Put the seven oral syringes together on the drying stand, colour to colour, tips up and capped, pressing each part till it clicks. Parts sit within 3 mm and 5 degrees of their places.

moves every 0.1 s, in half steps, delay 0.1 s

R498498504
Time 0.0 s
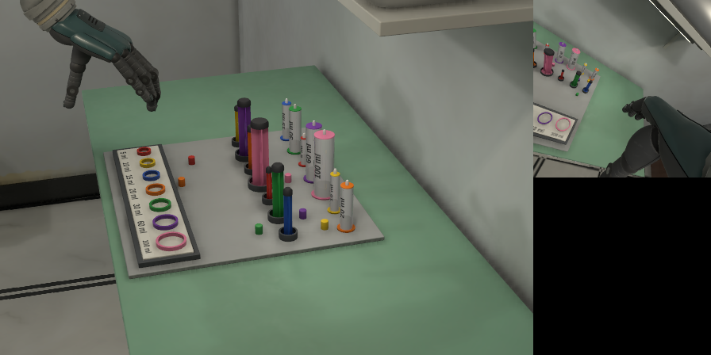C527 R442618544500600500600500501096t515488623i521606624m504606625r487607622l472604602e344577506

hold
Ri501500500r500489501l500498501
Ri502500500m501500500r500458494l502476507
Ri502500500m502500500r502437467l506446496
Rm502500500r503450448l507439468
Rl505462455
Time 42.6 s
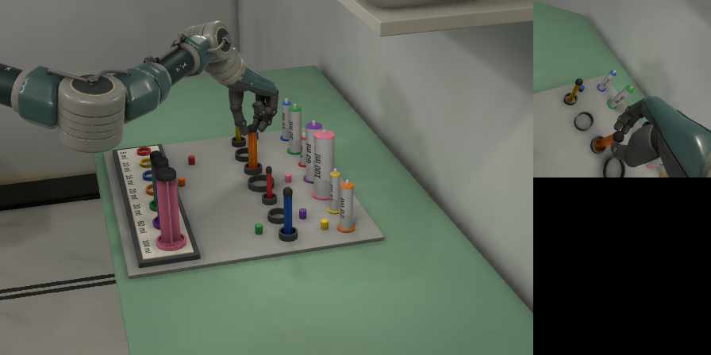C527 R492674640500600500579500561017t515530624i524561626m507563625r490540566l478538560e432627553

Rt500499500i500497500m500495500
Rt500501499i500497499m500499499
Rt501507498i499496498m500499499l501501499
Rt501513497i499495498m499498498r500500497l501501497
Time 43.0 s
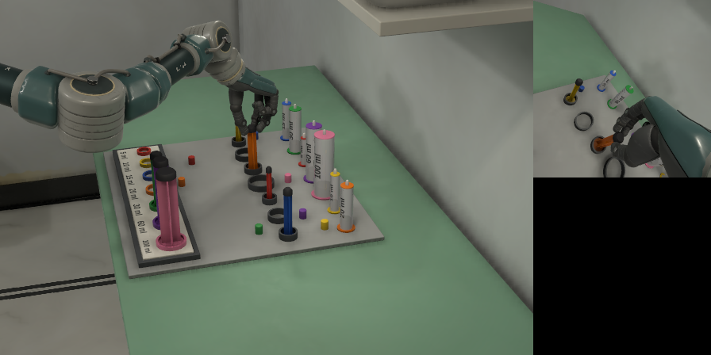C527 R492674640500600500579500561014t515530624i524558626m507560625r490540566l478539560e432627553

Rm499496499
Rm500496498r500500497l501500497
Ri499494498r500500497l501500498
Rm500495498l500500498
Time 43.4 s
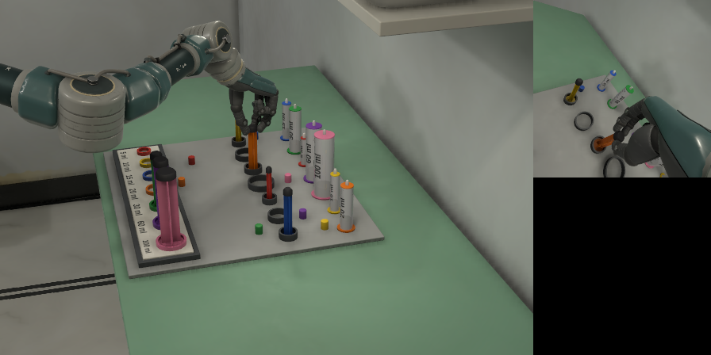C527 R492674640500600500579500561012t515532624i524558626m506560625r490540563l479539556e432627553

Rr500500497l500500498
Rl500500498
Rt502511497r500501497l500501498
Rl500501498
hold
Rr500501498l500501498
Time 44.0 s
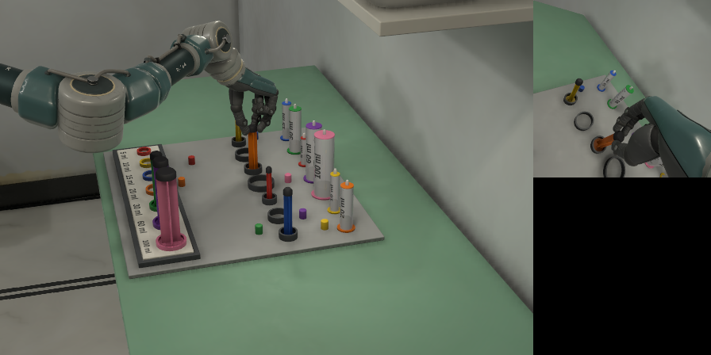C527 R492674640500600500579500561012t515532624i524558626m506560625r490541558l479540553e432627553

hold
hold
R497478501i498493498r499502499l500501500
R494456498
R481438489
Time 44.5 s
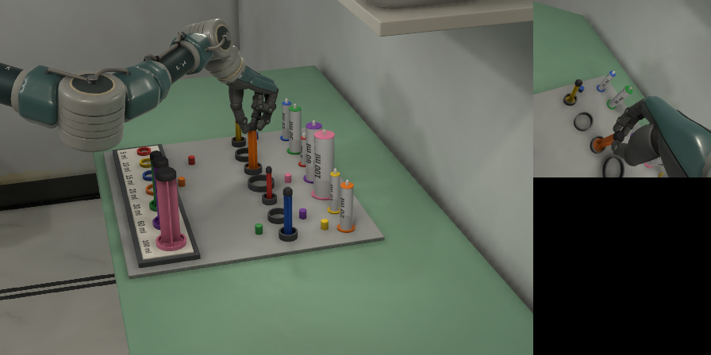C527 R492672640500600500579500561012t515532624i524558626m506560625r490543556l478542551e432626553

R459438480
R431456464
R410478452e466490428
R399500446e457498423
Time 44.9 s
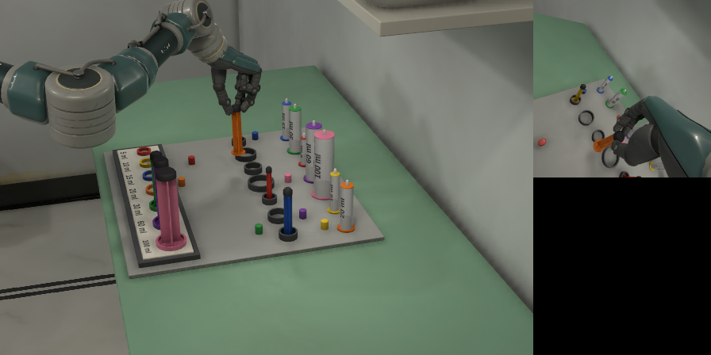C527 R482661635501600500579499561012t515532624i524558626m506560625r490543556l478542551e430621546

R399512446e452502425
R402522449
R410524452
R430518465
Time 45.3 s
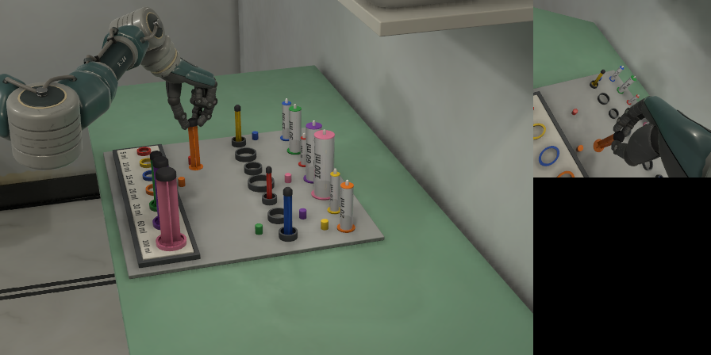C527 R462664624501600500579499561012t515532624i524558626m506560625r490543556l478542551e420622531

R453514478
R476508490
hold
R497500501
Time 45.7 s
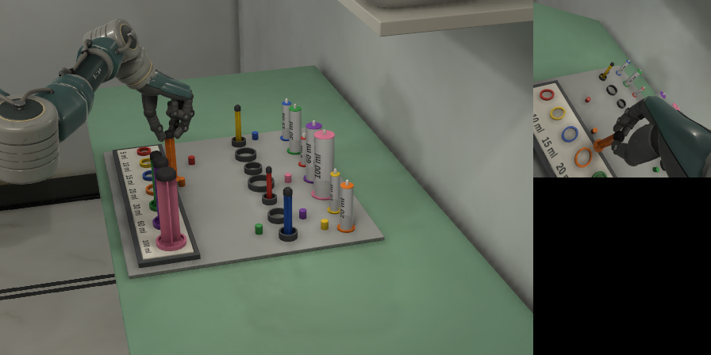C527 R454666619501600500579499561012t515532624i524558626m506560625r490543556l478542551e414623524

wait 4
R487498501
R475500498
R465502496
R460502496
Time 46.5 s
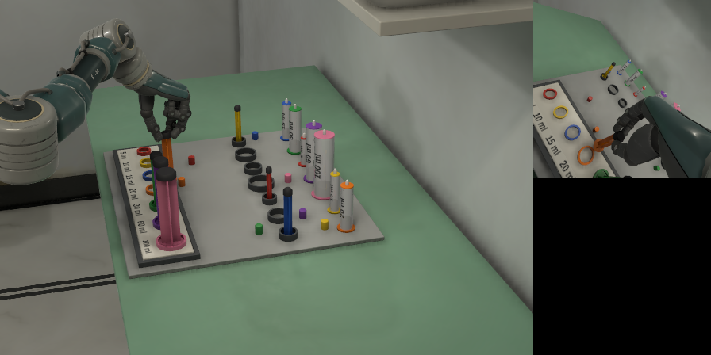C527 R452666619500600500579500561012t515532624i524558626m506560625r490543556l478542551e413623523

R468504497
R480506500
R491508501t500511497
R495510502
